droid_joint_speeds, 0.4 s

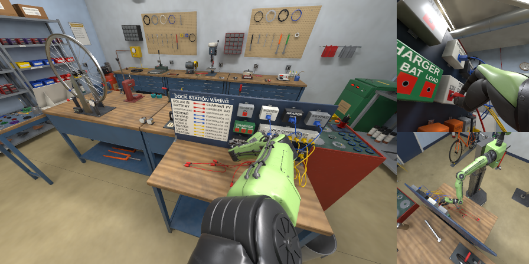R joints -46 75 68 -101 155, 77 -823 213, -35 -87 -36, -43 -19 88, 2, tips 23 35 124, 17 57 125, 7 46 62, -10 44 56. Torso joints 812. Base. Head -60 36. Camera 94 -76 703, 41 -70 -58, -86 -50 0

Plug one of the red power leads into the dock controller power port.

[0.00, 0.00, 0.00, 0.00, 0.00, 1.00, -0.004, -0.002, 0.002, 0.000, -0.002, 0.000, 0.000, 0.000, 0.000, 0.000, 0.000, 0.000, 0.000, 0.000, 0.000, 0.000, 0.00, 0.00]
